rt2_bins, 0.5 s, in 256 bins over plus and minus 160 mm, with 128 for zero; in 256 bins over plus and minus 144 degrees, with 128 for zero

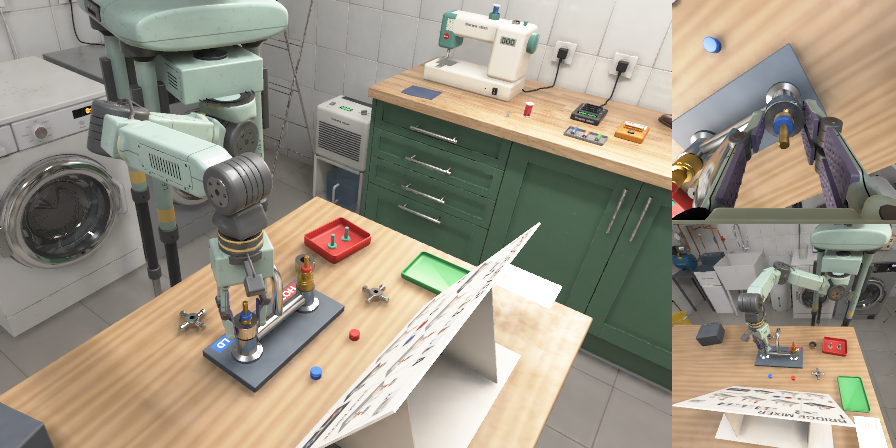R 747 -236 87, 1 -1 -100, -24 -97 1, 39. Base. Camera 1291 -498 681, -65 52 -56, 59 80 6

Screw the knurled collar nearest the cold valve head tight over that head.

0 132 132 128 128 127 73 184 128 128 128
